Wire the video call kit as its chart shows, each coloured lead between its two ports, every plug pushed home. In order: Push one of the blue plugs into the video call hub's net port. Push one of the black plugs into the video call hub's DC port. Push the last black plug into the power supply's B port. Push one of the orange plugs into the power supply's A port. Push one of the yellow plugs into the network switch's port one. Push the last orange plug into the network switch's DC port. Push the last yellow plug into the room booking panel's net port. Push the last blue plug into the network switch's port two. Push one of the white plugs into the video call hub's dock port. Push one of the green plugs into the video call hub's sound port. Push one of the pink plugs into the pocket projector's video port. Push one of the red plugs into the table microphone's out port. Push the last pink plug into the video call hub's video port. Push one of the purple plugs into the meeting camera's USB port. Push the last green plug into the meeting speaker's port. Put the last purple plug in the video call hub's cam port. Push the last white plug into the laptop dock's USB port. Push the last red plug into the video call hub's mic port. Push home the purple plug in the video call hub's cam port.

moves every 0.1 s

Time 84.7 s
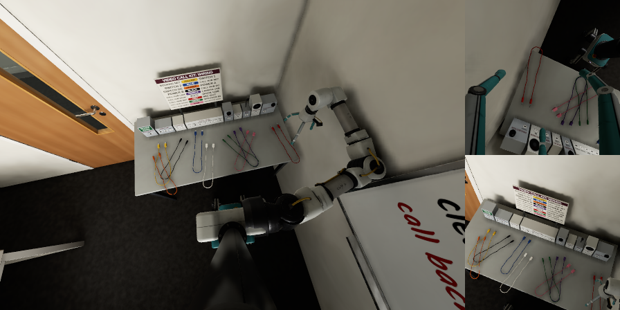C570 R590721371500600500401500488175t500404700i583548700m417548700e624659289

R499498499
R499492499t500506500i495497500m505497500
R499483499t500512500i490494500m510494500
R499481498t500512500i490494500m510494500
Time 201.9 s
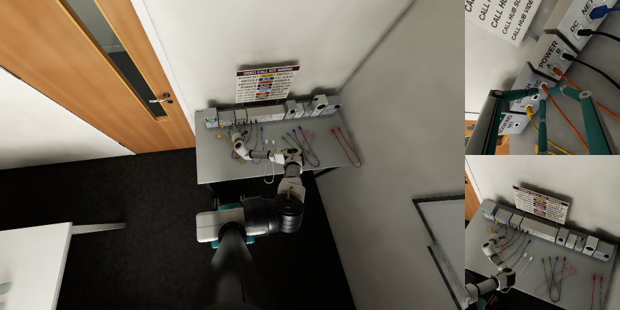C570 R492786417481545587509589456024t500482699i516510699m484510700e576709319

R493496473499486499500m499500500
R494498478499482499500t500499500
R496498483498479498500m499500500
R497499486498478498500
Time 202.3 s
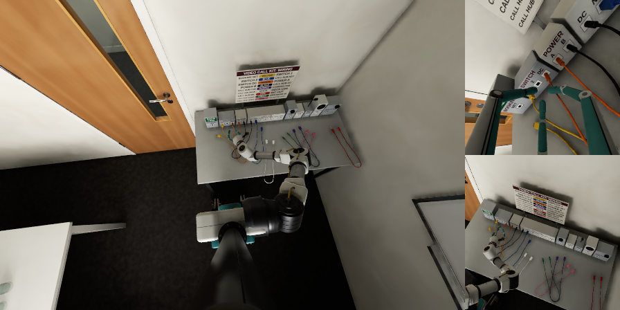C570 R489785409466546582518589457026t500480699i517510699m483510700e583704318

R498498488498477499500
R498498488498477499500
R498498489498478499500
R495498489498479499500
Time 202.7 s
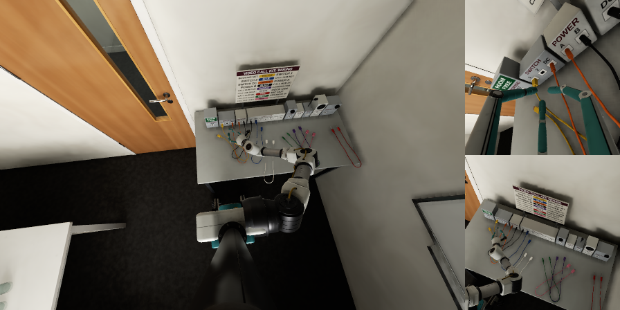C570 R487785405449548572529588461027t500480699i517510699m483510699e589701315

R492498490498482498500e508531468
R494499492498485498500e501548456
R501499493498489498500e496553450
R506499494499491498500e494545457
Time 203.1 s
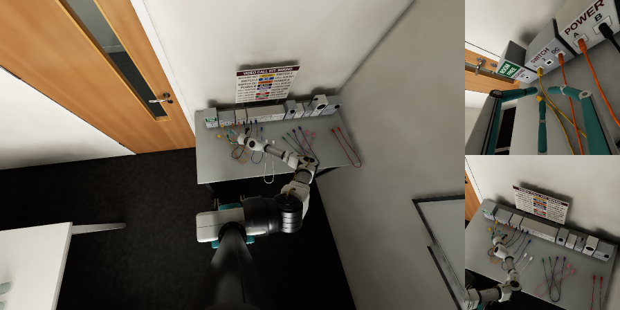C570 R484785402437550559537586466027t500480699i517510699m483510699e590712304

R506500493499492498500
R500498490499489499500
R494497486499486499500
R492497482499487500500
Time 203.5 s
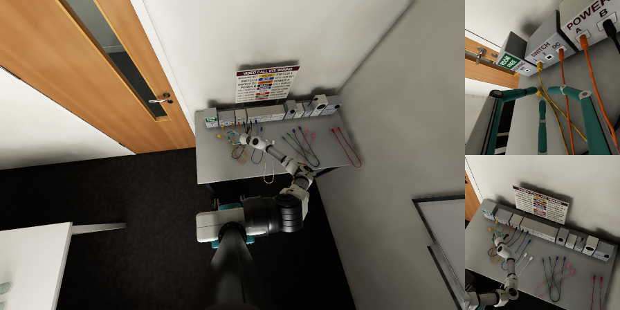C570 R485786398431553549544585470027t500480699i517510699m483510699e589720297

R491497481500492500500
R493498485
R496498491
hold
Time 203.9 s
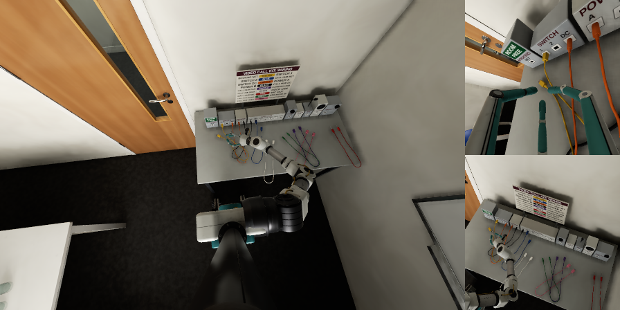C570 R483785393427553544546585473027t500480699i517510699m483510699e589721295

hold
hold
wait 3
R491501504500500499500
R482503509499499497500
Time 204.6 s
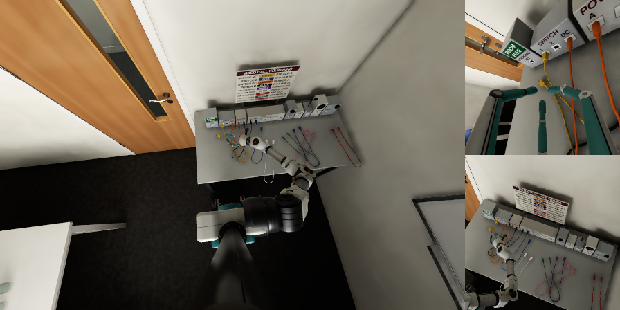C570 R482786394428553544546585473027t500480699i517510699m483510699e589721296

R469507516497496494500
R461509520495495491500
R458511523494495491500
R460513522495496492500
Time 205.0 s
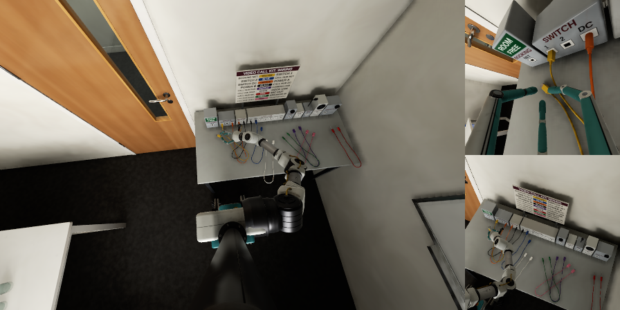C570 R471789399430560538553580471027t500480699i517510699m483510699e578719308

R468515517
R476516511499499497500
R486515506
R491512503
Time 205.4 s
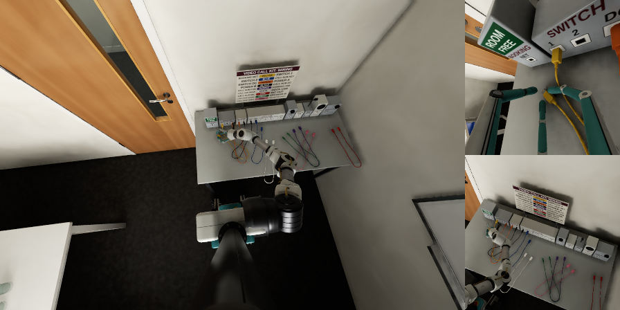C570 R463796404431564535557577471027t500480699i517510699m483510699e566720313

R496508501
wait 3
Ri500501500
hold
Rt500505500i495498500m504498500
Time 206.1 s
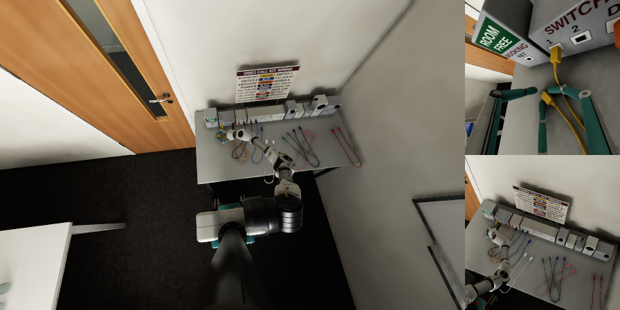C570 R462798404432564535557577471027t500480699i517509699m483510699e564721313

R499500499
R499501499t500505500m504498500
Rt500505500i496498500m504498500
Ri499500500m504498500
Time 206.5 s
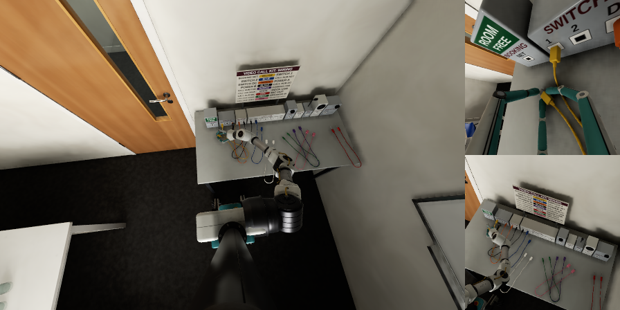C570 R462798405432564535557577471016t500487699i513507700m486507700e564721313

R499500499t500503499i494498498m505497498
R496499497t500507497i488495496m511494496
R491499494t500510496i483492494m516492494
R486497491
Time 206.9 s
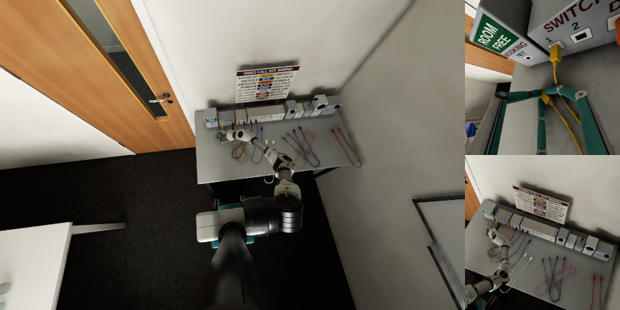C570 R462798404432564535557577471010t500492698i512504699m488504699e563721313

R483497490
R485497492
hold
hold
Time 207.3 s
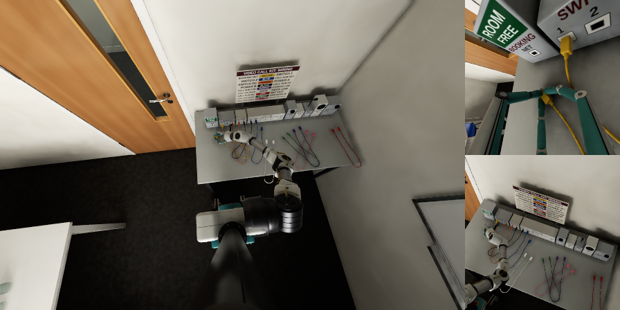C570 R457798402432564535557577471008t500494697i512503699m488504699e562721314

hold
R499498498
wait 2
Rt500504499i488496496m511496496
Rt500501500i496499499m504499499
Rt500499500i501500500m499500500
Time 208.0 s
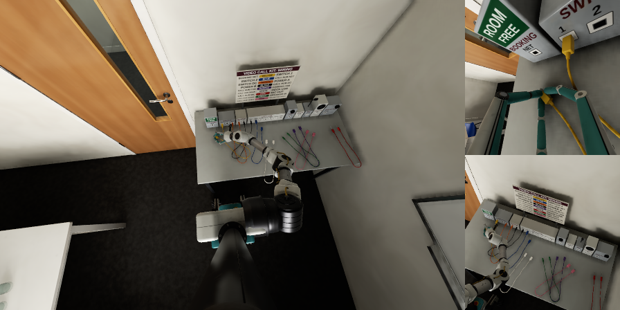C570 R456798401432564535557577471008t500494697i512503699m488504699e562721314

Rt500499500i501501500m499501500
Rt500498500i501501500m499501500
Rt500497500i502501500m498501500
Rt500493501i504503500m496503500
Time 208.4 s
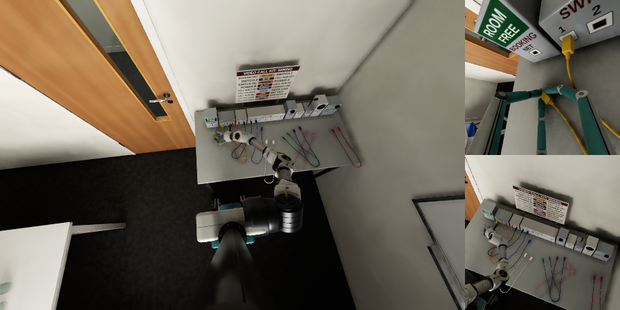C570 R457798401432564535557577471013t500491697i514505699m486505700e562721314

Rt500491501i503504500m496504500
Rt500492501i502504500m498503500
Rt500495501m500502500
R499498499
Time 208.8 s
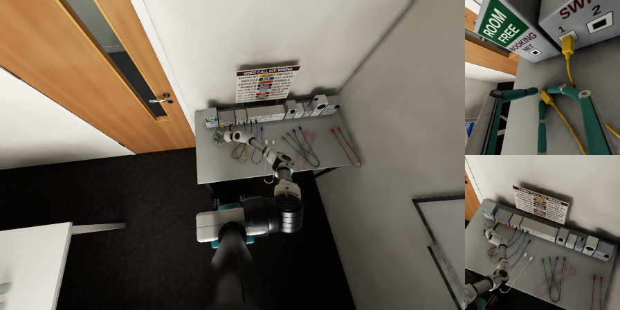C570 R457798401432564535557577471026t500481699i517509699m482509700e562721314

R499496499t500498501i500501500
R499493499
R500489499
R501486498
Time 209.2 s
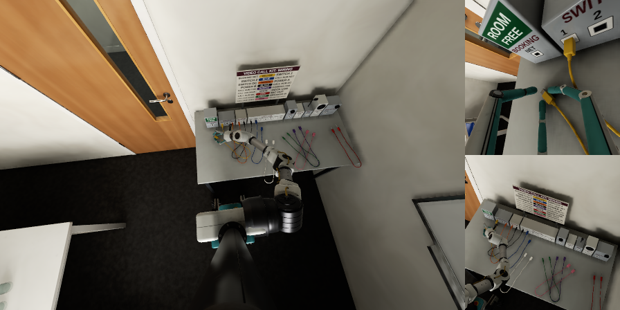C570 R457796401432564535557577471027t500480700i517510699m483510700e563720314

R508484494
R517483489501500502500
R530480483503500505500
R541479478504500508500
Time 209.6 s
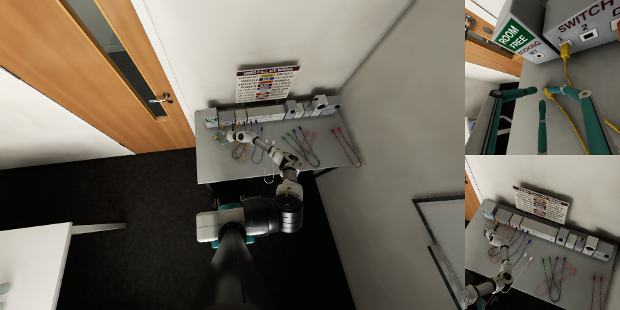C570 R463790398430562536555579472027t500480700i517510699m483510700e572718312

R544481476505499509500
R541485478504499508500
R532491482503500506500
R523495487502500504500
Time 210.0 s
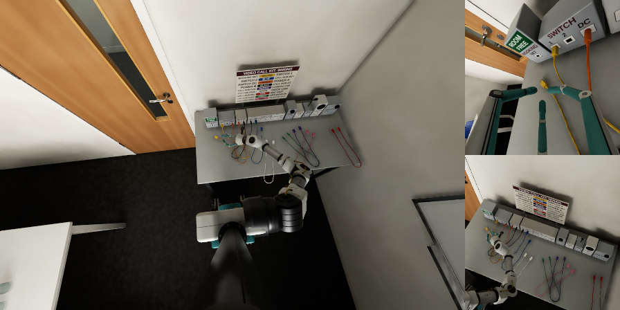C570 R476785392425554538548584475027t500480700i517510699m483510700e585721300

R512498492
hold
R501499498
hold
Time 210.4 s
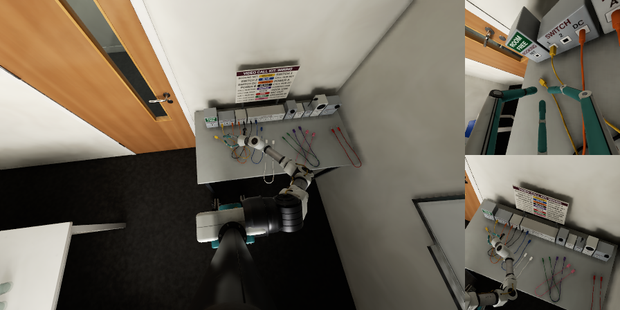C570 R478785390424553539547585476027t500480700i517510699m483510700e587722296

hold
R499498499
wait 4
R485500505500501500500
R470502513
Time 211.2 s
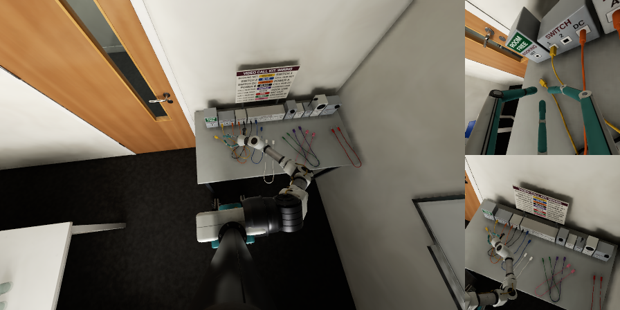C570 R477785391424553539547585476027t500480700i517510699m483510700e587722297

R454507520500502499500
R449514522500503499500
R457521518
R471528512
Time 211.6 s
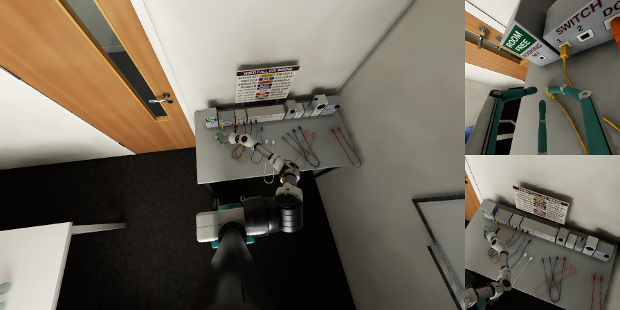C570 R462790398425553540546585475027t500480700i517510699m483510700e572725304

R485527506
R493522502
R497512500
hold
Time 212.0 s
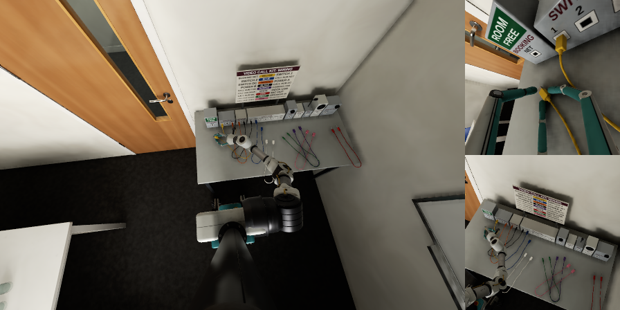C570 R459798400426553541546585474027t500480700i517510699m483510700e564730303

R499501499
hold
Rm500501500
hold
R499500499t500506500i495498500m505499500
R499501499t500510500i492496500
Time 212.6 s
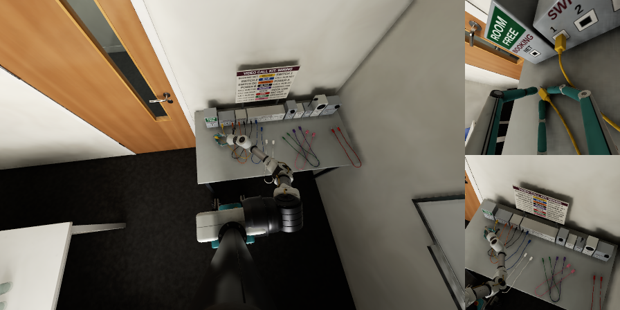C570 R459798400426553541547585474021t500483700i515508699m485508699e563730303

Rt500505500i496499500m504499500
Rt500505500i500501500m504499500
Rt500504498i493497498m507498498
Rt500511496i485492495m515493495
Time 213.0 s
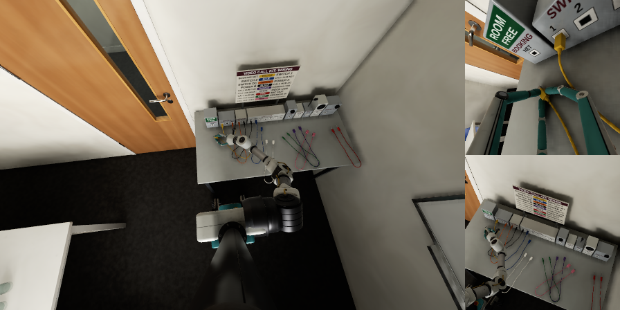C570 R459799400426553541546585474012t500491698i513506699m487506699e563730302

Rt500516493i476488490m523488490
Rt500516494i475488489m525488489
hold
R499499499t500513495
Rm523489490
R499499499t500512495i477489490
Rt500511496m522490491
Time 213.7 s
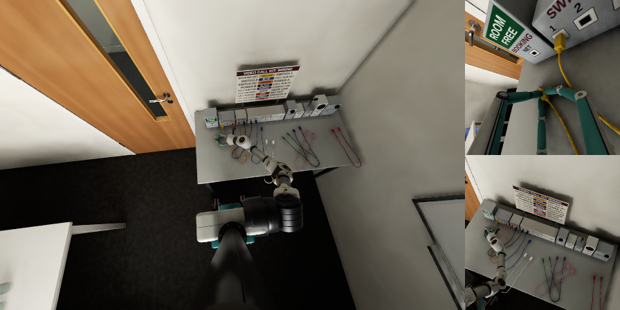C570 R459799400426553541546585474007t500495697i511504699m488504699e563730302

Re503495506
Re507490511
Ri478490491e509486514
Re509486514
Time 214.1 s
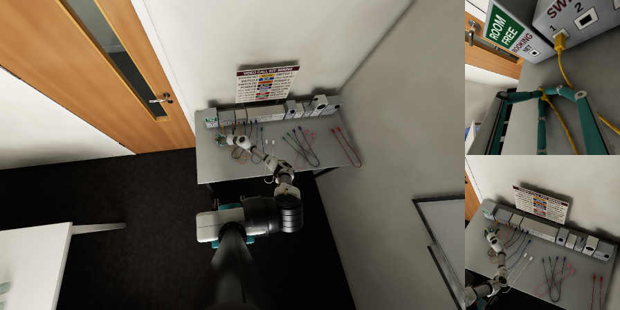C570 R459799400426553541546585474007t500495697i511504699m488504699e564728305

Re508487513
R499499499m521490491e506488512
Re505489511
R499498499
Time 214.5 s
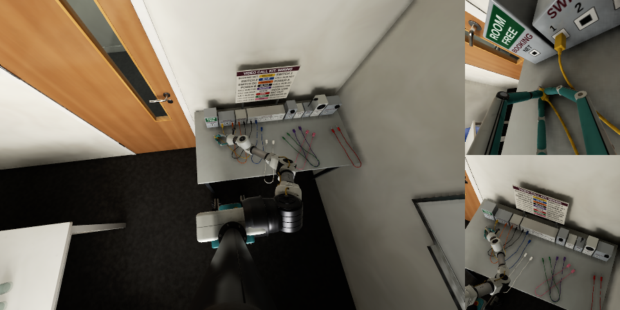C570 R459799400426553541546585474007t500495697i511504699m488504699e567723309

R499493499e507489509
R499487499
R500481499
R499480499500501500500
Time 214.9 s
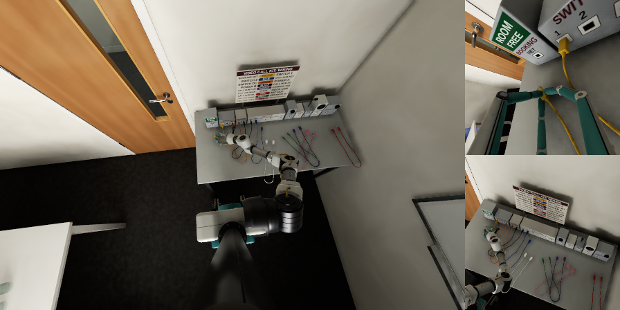C570 R459795400426553541546585474007t500495697i511504699m488504699e570719312

R495483503500506500500
R490488507500512500500
R488494507500517500500
R488496505500521500500
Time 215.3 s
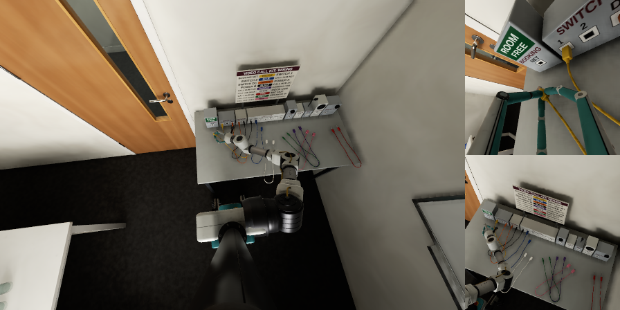C570 R457792403432553551542585468007t500495697i511504699m488504699e570716315

R490497503500523500500
R491497502500524500500
R492497502500524499500
R492498502500524499500
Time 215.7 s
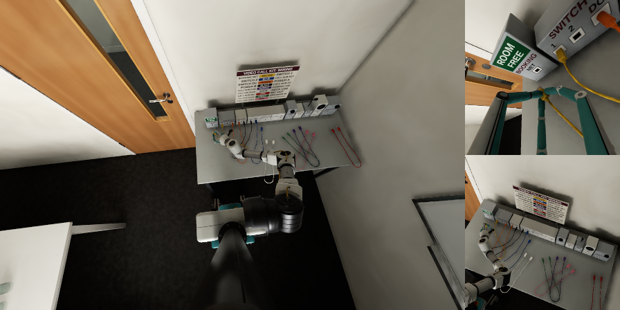C570 R455791405448553567532585458007t500495697i511504699m488504699e566715318

R492498502500523499500
R492499502500524499500
R491498502500524500500
R490498503500524500500
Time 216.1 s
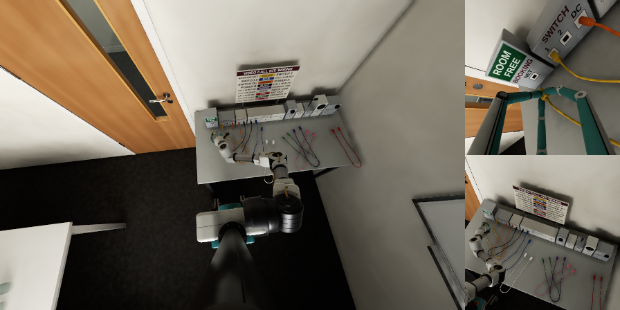C570 R454791407468553578520585450007t500495697i511504699m488504699e556719317

R490497506501524500500
R489498507500523499500
R489499510500517499500
R490500511500511499500
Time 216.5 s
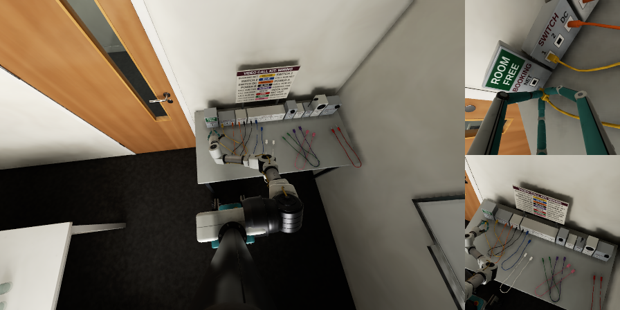C570 R452791411487554583508584447007t500495697i511504699m488504699e541723316

R495500509
R497499505
hold
hold
hold
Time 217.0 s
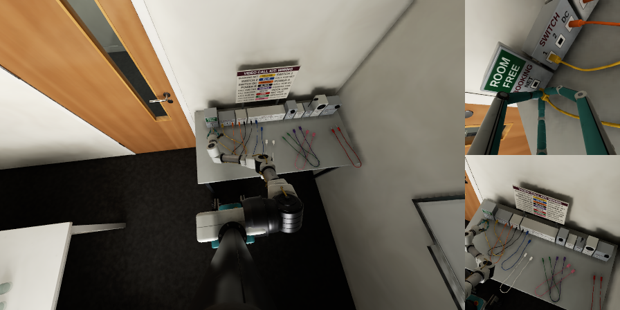C570 R452791413490553584507584447007t500495697i511504699m488504699e536723316

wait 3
R500497502500499500500
R501496505499498500500
R501495507
R500497507
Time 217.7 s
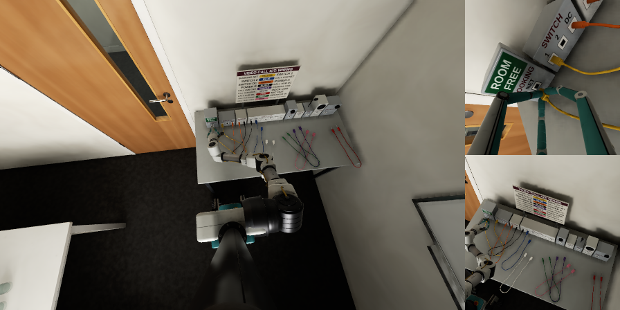C570 R452790415488554583507584446007t500495697i511504699m488504699e537722316

R498498506
R498499506
R498499506
R498499507
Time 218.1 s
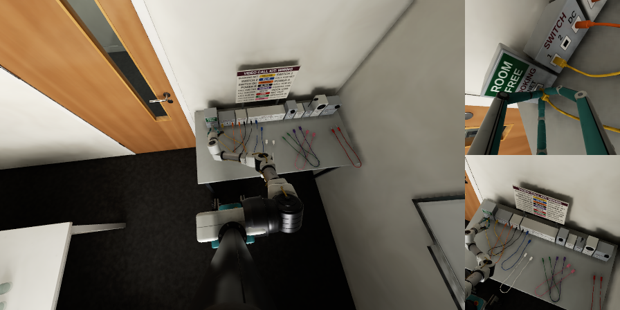C570 R451790417488554583508584446007t500495697i511504699m488504699e536722317

hold
hold
hold
R500499503t500509496i479490491
R499499504
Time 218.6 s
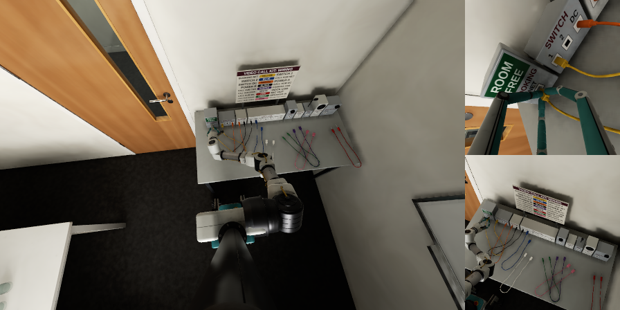C570 R451790418488554583508584446007t500495697i511505699m488505699e535721318

R499498506
R499498506t500510497i477489491m522489491
R499498505t500511496i476488490m523488490
hold
